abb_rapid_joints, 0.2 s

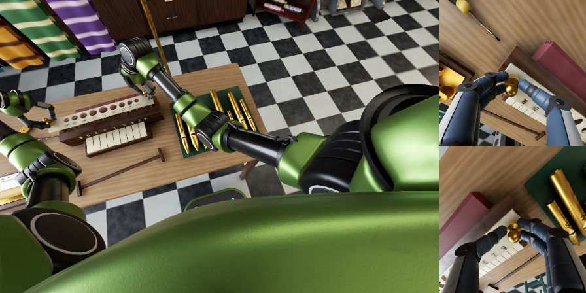R joints -32 44 70 16 -77 157, 646 164 150, 0 0 -100, -55 -83 0, 16, tips 0 -17 144, 12 16 146, -12 16 146. L joints 39 47 65 42 -108 102, 619 561 150, 0 0 -100, 59 -81 0, 16, tips 0 17 144, 12 -15 146, -12 -16 146. Torso joints 551. Base. Head -16 68. Camera 90 -12 751, 35 -10 -93, -28 -96 0
T_ROB_R: MoveAbsJ [-31.7,44.0,70.3,16.1,-77.3,157.1], vmax, fine, tool0;
T_ROB_R: g_MoveTo 16.1;
T_ROB_R: Set_thumb [0.0,-17.3,144.3];
T_ROB_R: Set_index [11.5,15.7,145.6];
T_ROB_R: Set_middle [-11.5,16.2,146.0];
T_ROB_L: MoveAbsJ [38.6,47.0,64.8,42.3,-108.1,102.3], vmax, fine, tool0;
T_ROB_L: g_MoveTo 15.7;
T_ROB_L: Set_thumb [0.0,17.1,143.9];
T_ROB_L: Set_index [11.5,-15.0,145.6];
T_ROB_L: Set_middle [-11.5,-16.3,146.0];
Set_torso [550.9];
Set_base [0.0,0.0,0.0];
Set_head [-16.0,68.2];

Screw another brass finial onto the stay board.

T_ROB_R: MoveAbsJ [-31.9,43.8,70.9,15.0,-76.9,158.5], vmax, fine, tool0;
T_ROB_R: g_MoveTo 0.7;
T_ROB_R: Set_thumb [0.0,-6.6,140.5];
T_ROB_R: Set_index [11.5,7.7,142.6];
T_ROB_R: Set_middle [-11.5,6.2,143.0];
T_ROB_L: MoveAbsJ [38.7,47.6,63.9,42.7,-109.0,100.9], vmax, fine, tool0;
T_ROB_L: g_MoveTo 1.1;
T_ROB_L: Set_thumb [0.0,6.3,139.9];
T_ROB_L: Set_index [11.5,-7.2,142.5];
T_ROB_L: Set_middle [-11.5,-7.9,142.6];
Set_base [-0.2,-0.1,0.0];
